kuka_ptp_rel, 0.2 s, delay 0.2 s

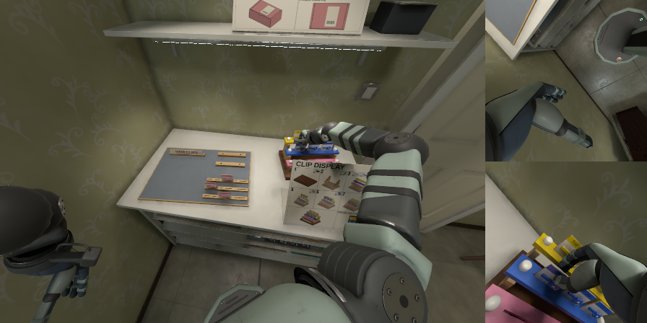R joints 118 64 29 70 22 7 -47, 572 -590 161, 17 -6 -98, 84 -51 18, 14, tips 12 26 104, 19 53 105, 6 53 105, -8 34 56. L joints 162 23 41 133 70 -51 -31, 265 248 337, -71 44 -55, -62 0 79, 81, tips 13 10 103, 18 -89 104, 3 -90 105, -11 -90 102. Torso joints 826. Base. Head -26 47. Camera 126 -36 718, 61 -30 -73, -43 -90 0

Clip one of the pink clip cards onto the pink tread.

R: PTP_REL {A1 -0.19, A2 -0.16, A3 0.03, A4 -0.28, A5 -0.20, A6 0.00, A7 0.05}
R: GRIP(14.0)
